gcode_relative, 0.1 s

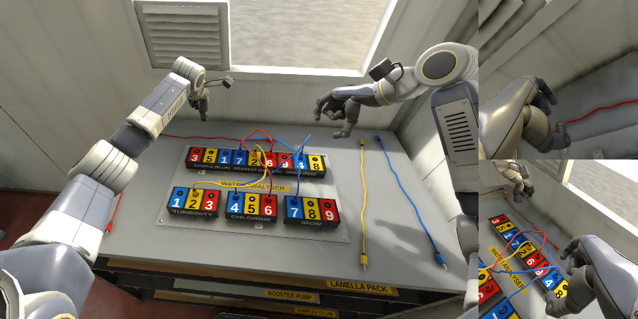R 557 -170 1046, -14 31 -94, 90 43 1, 39, tips 15 10 115, 15 84 116, 6 44 74, -10 40 66, -22 39 60. L 743 189 925, -1 0 -100, -99 -16 1, 17, tips 17 -24 106, 17 -70 108, 6 -43 74, -10 -40 66, -21 -39 60. Base. Camera 114 7 1386, 68 6 -73, 9 -100 0

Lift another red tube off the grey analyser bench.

T1 G91 G1 X-8.5 Y-6.5 Z1.9 A0.0 B0.0 C1.7 S39.4
T2 G91 G1 X2.3 Y2.4 Z-17.8 A0.0 B0.0 C0.0 S17.5
